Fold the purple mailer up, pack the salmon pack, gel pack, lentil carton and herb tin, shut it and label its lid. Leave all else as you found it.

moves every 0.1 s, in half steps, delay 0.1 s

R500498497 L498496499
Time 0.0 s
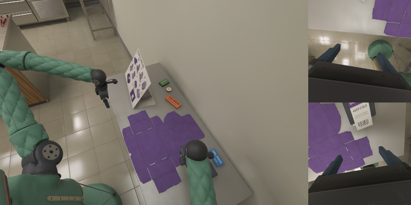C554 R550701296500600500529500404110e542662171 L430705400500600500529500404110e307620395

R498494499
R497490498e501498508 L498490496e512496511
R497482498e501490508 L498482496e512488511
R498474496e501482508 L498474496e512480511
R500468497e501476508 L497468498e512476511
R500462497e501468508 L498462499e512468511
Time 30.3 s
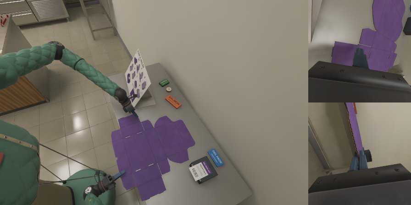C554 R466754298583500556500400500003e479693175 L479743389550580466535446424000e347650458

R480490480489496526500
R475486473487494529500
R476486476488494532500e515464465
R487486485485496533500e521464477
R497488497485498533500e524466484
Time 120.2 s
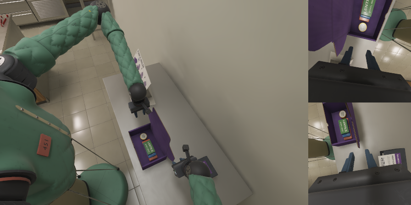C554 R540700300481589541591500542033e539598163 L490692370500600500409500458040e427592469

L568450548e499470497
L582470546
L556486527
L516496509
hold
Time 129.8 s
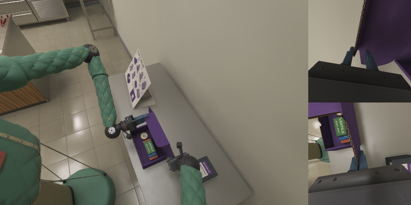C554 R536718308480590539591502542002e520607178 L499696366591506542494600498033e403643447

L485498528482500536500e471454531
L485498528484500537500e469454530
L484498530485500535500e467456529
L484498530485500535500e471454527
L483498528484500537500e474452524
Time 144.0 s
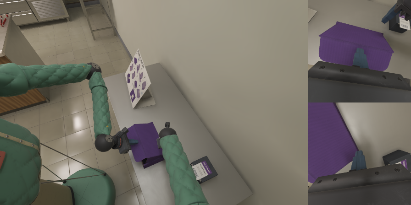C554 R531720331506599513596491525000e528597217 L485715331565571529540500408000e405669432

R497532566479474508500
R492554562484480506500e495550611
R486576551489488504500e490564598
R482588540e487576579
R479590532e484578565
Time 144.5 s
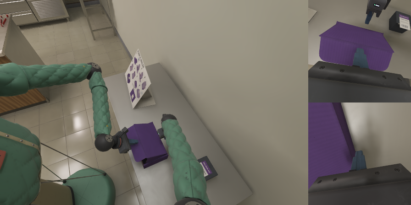C554 R528740348499600500591501540000e526609242 L485715331565571528540500408000e405669432

R478574515501500498500
R478548499
R485524494
hold
R499496497
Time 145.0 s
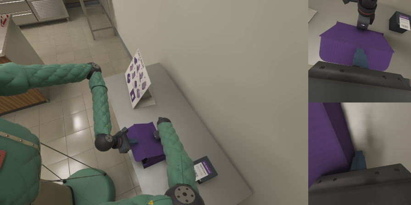C554 R524749349500600500591500541000e524618247 L485715331565570529540500408000e405669432

hold
hold
hold
R499498497
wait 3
L472486485
L450480476
L467504486e497508497
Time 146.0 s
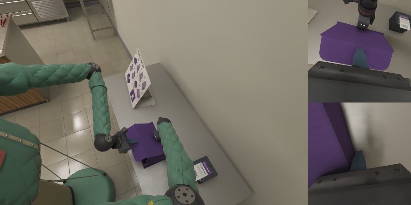C554 R525749349500600500591500540000e524618247 L481713329565571528540500408000e404671431

L502530501
R499498497 L526536509
L534532513
L538524517e503492503
L540514518e507486505
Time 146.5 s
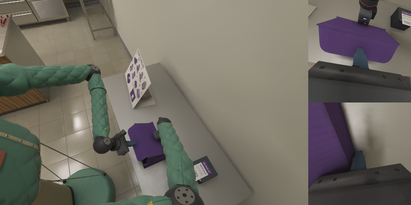C554 R525749349500600500592500540000e524618247 L484720330565571528540500408000e403672431

L529506513
L511502505
R497506497 L501508498
R497510497 L497516497
R497514497 L495520496
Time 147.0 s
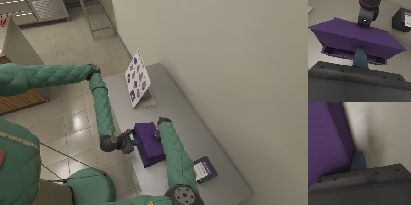C554 R525749349499600499591501540000e524618247 L488724332565571529540500408000e403672431

R497518497 L493522495
R496518498 L493524495e499508497
R496518498 L493522497e499506497
R497518497 L493522497e497506497
R497518497 L493520497
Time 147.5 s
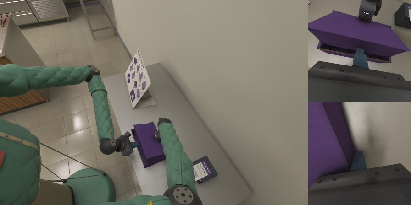C554 R525752349498600499591502540000e524620248 L486731331565571529540500408000e402675429

L495510496
hold
L501498498
hold
L499494497499500502540
L484476491494500515540
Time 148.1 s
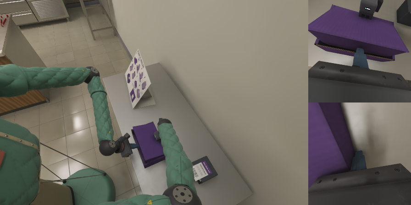C554 R525753349499600499591502540000e524621248 L485733331564571529540500408000e401675429

L471458487489500526540
L478446490486500531540e516470514
L492440494486500533527e525462513
L509438500485500535500
R500500496 L517444505487500534500
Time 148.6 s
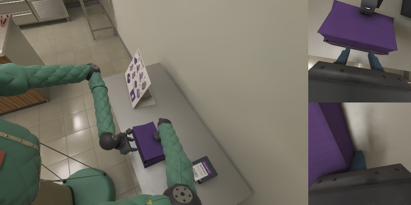C554 R525753349499600499591501540000e524621248 L481721329544588519540500408055e405668432

R513466495e503484499 L526462509487500534500
R528428491e508460486 L534480513485500535500
R535404476e512446468 L540502513485500535500
R532410457502500496528 L543520517486500531500
R535422445505500489500 L539532515488500527500
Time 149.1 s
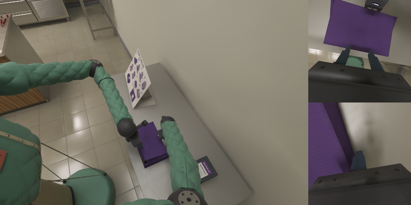C554 R531738345500600500592500540000e527608239 L491716333514599506540500408055e411663432

R535442439509500480500 L528540510490500524500
R530464441512500473500e503484434 L510544502494500515500e511510485
R525484448512500468500e501512433 L495546498e500516489
R521494452513500466500e499522443 L489542495
R520496454515500467500e498520451 L490540498
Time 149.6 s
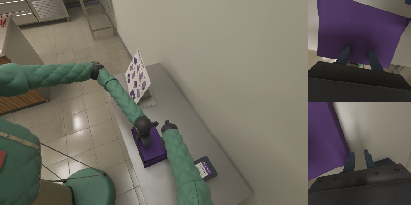C554 R540727331523597510589475539028e528602219 L495728335499600500540500408055e411667429

R519496456514500467500e497516453 L494536499
R520496454513502464500 L494532499
R521496452513502464500 L496518498
R519496456514500467500 L498500499500500500480
R517498455515500465500 L508468501
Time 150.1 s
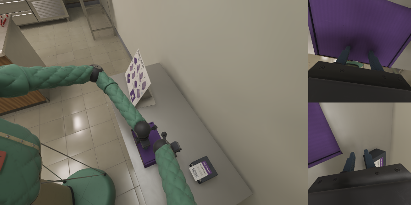C554 R547727317554581523574441532028e526608202 L494735335499600500540500408051e410670428

R517496455515500465500e483558440 L521440503
R518498453515500465500e475574432 L543440506
R518498453513500464500e475568439 L566458509
R518500453513500464500e477556453 L575468509
R518500453515500465500e479546463 L571470512
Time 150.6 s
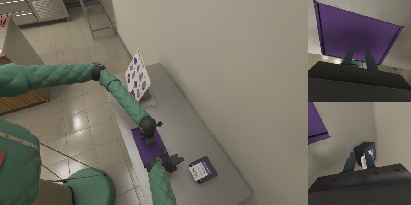C554 R552726305575559532554419523028e520623183 L506724336499600500540500408035e419663425

R511504455515500465500 L540482509
R507506455513500464500 L513490506501500498500
R498512455513500466500
R492518455513500464500e482554492
R489522456515500465500e484554502
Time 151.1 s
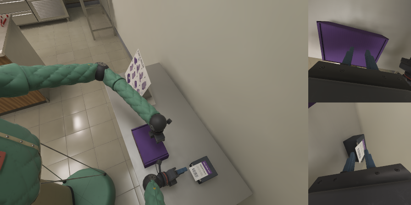C554 R554730291589524538522403510028e514635174 L514721337500600500540500408035e422662424

R495522463514500467500
R511520479512500473500
R525516498508500477500
R517506505504502486500
hold
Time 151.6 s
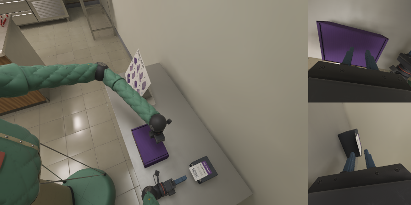C554 R557735287592501539500400500028e511645176 L514721337500600500540500408035e422662424

R498496499500500500500
hold
hold
hold
hold
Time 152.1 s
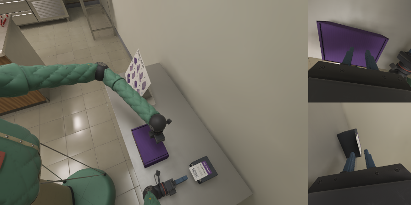C554 R557735286592500539500400500028e511645176 L514721337500600500540500408035e422662424

R498496504 L498498504
R498496505
L497496503
hold
hold
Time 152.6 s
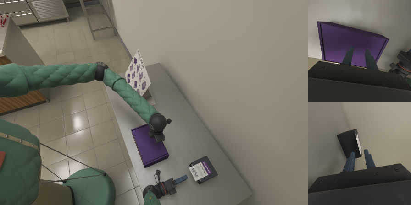C554 R558735287592500539500400500028e511645177 L514721338500600500540500408035e422662424

hold
R520498509
R540500518e512500532
R541498520
R532496516
R527496512
